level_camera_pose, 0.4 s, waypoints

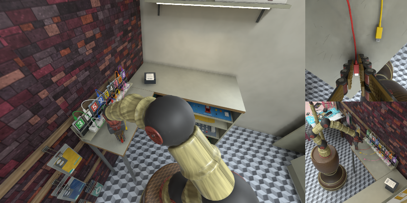R -209 742 380, 0 100 1, 91 0 41, 11. Base. Camera 762, 0 71 70, 100 0 0
R448686345500600501591500541011 B500500500

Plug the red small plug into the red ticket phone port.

R444666349486596523587501550000
